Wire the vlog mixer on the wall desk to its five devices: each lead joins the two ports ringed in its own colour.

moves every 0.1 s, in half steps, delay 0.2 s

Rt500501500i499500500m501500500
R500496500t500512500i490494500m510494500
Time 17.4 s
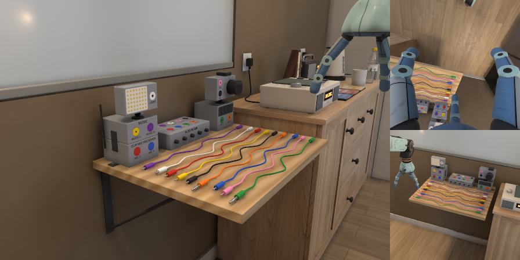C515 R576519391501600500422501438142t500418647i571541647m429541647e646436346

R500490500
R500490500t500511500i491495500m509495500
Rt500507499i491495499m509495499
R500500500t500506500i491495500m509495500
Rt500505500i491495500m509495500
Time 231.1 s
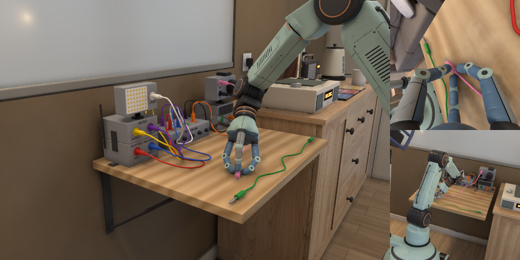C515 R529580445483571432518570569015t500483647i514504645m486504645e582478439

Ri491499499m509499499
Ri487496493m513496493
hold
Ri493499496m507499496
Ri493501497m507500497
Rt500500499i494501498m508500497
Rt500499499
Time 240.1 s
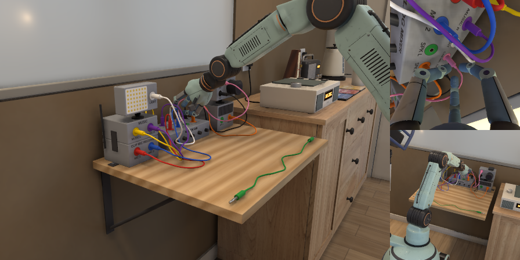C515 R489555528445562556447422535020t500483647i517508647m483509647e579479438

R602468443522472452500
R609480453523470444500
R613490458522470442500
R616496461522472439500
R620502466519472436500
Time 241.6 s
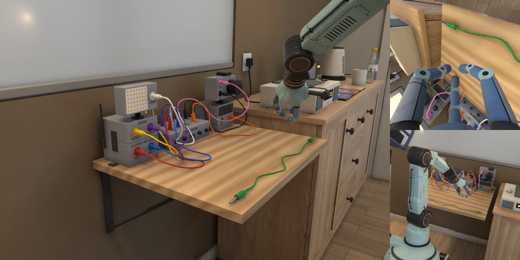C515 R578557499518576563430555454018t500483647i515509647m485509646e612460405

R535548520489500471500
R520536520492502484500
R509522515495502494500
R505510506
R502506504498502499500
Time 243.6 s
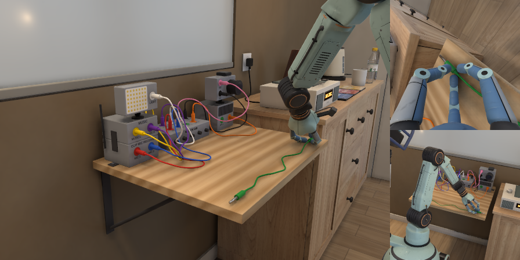C515 R597580510543572554456569443015t500483647i514505646m486505645e595468428

Ri491498498m508499499
Ri487496493m513496493
hold
Rt500499500i493499496m507499496
Rm507500497
Rm508500497
Rm508500496
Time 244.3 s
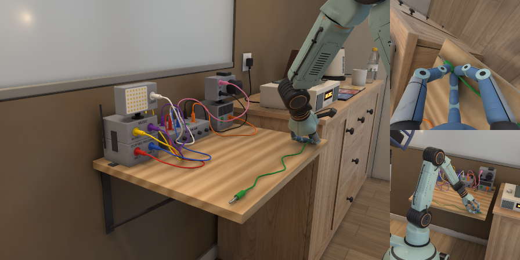C515 R597580510543572554456569443007t500483647i508502643m491502643e595468428

hold
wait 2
R498490499
R497480498
R497470498m508499496
R498464496m510498495
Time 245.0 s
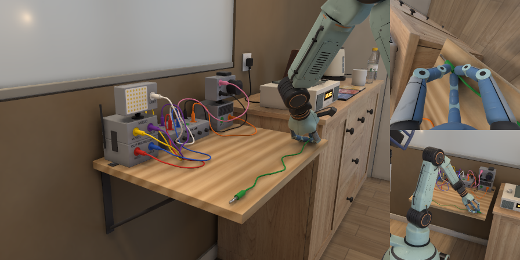C515 R597579510543572554456569443007t500482647i508502643m491502643e595468428

R496462495m510498494
R496464495m511497494
R497478498
R500492500m511497494
hold
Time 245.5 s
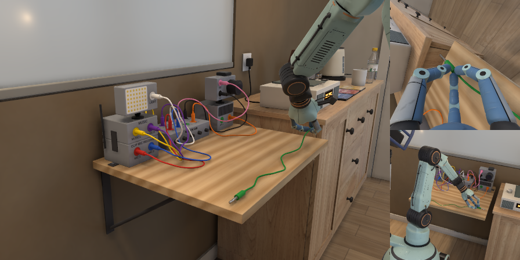C515 R596570509543572554456569443007t500482647i509502643m492502642e599465421

hold
R494478501505494504500
R487458500510484510500
R475466509509472515500
R460484522505460514500
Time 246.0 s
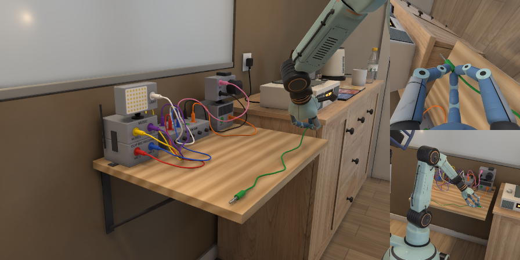C515 R595566509540572557456570443007t500482647i510503643m493501642e601464419

R447496532503452512500
R443502534503446512500
R441504538500444513500
R441506540500444513500
R441510540500442513500
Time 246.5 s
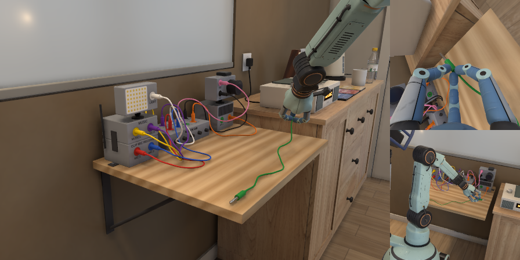C515 R581563517504572569475567431007t500482647i510503643m494501641e605462413

R442510539499444512500
R441508540499444512500
R443510542499444512500
R445512538499444512500
R445514538499444512500
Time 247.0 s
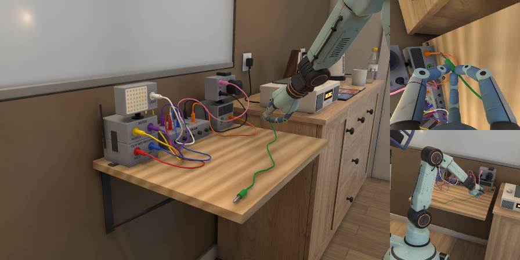C515 R563566527462572558507565424007t500482647i510503643m494501641e601465424

R452514536499448512500
R457514533499454512500
R460514529501464511500
R461514528504472508500
R468510521502484504500
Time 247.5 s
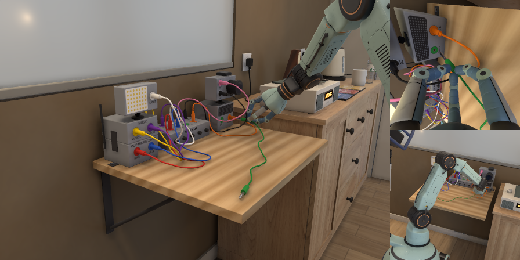C515 R549570535433568531536566433006t500482647i510503643m494501641e599474445

R479506514500494503500
R487504507502498501500
R494502505
R499500502502500501500
R500500500
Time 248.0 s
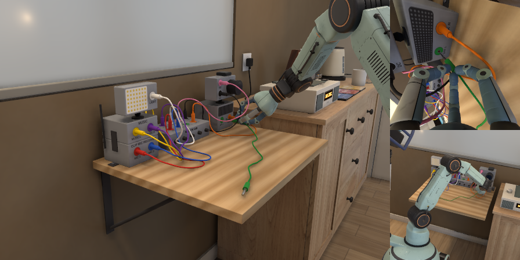C515 R542572540428565524541568439006t500482647i510503643m494501641e597481455

hold
hold
R495502504502492497500
R491504505505486494500
R491504505505490494500
R489502504
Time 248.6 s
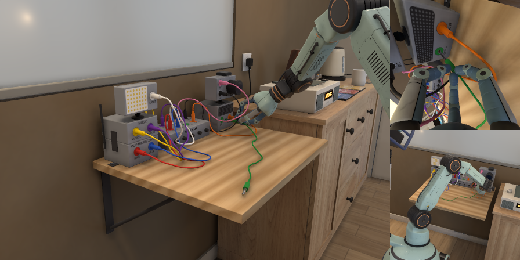C515 R542572540428565523543568441006t500482647i510503643m494501641e597482455

R488502503501500498500
R490504503501500498500
R491500505504500498500
R488498509505500496500
R488498509506500495500
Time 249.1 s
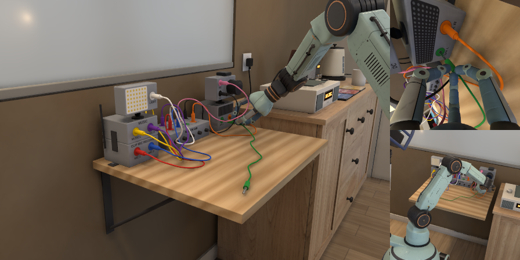C515 R539573541429567522547568444006t500482647i510503643m494501641e596483457

R488500509505500496500
R488498509505502496500
R487500510505502496500
hold
hold
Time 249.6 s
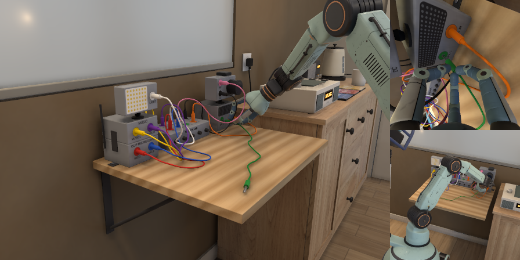C515 R536572543431568525550569448007t500482647i510504644m494502642e594483456

R496500502
hold
hold
R494500505
R491498508
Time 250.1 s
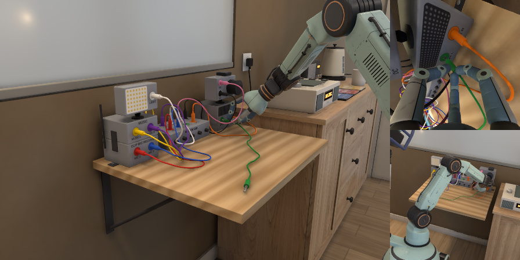C515 R535572544432569527550569449007t500482647i510504644m494502642e594483456

R487498510
R484500511
R483500512m507495496
R482502514m507495496
R481504515
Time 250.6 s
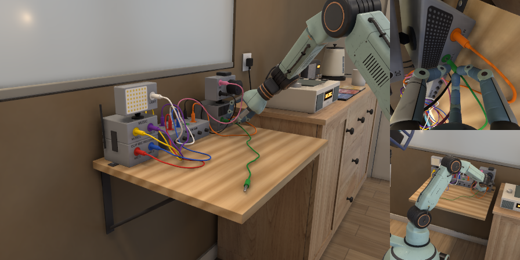C515 R534572545432569526551569449009t500482647i510507644m494506642e593484457

R479504514
R476504514i496495498
R479504514m508495495
hold
R488504506
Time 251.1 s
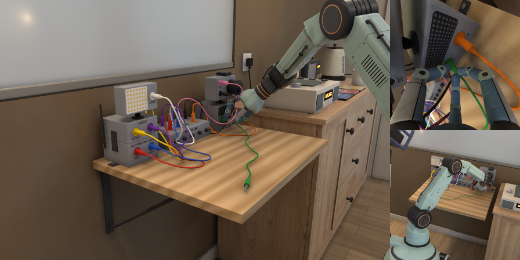C515 R532572547433569526551569449011t500482647i509508643m492506643e593485458

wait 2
R493502502t500503499i504498502m496500502
R500500500498506503500t500508497i498495499m502496499
R510498497486536512500t500511495i493492496m507494496
R521494493474564520500t500498501i505500503m494501504
R535486491476568522500i507502504m493503504
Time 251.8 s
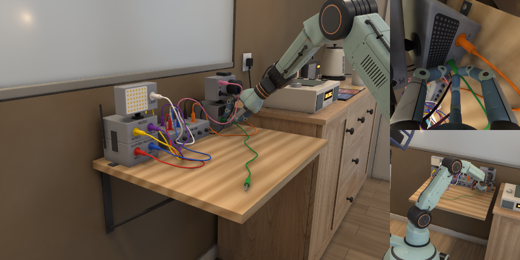C515 R532571547432569527549569447011t500485646i510509644m491507643e593485458

R549482492480562520500i509505505m491504505
R558476497480564520500i503502502m493503503
R563472503481570521500i500501500
R565470510482572524500
R564470512484572528500m499500500
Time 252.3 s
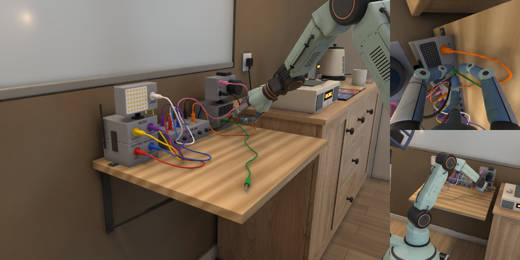C515 R541568546441565549501561421018t500484646i515508647m485509647e595476446

R561468499484572531500m500499499
R554464479483570532500m501499499
R538468451479568534500m502499499
R521478427475566536500m502499499
R509486416473564538500m502499499
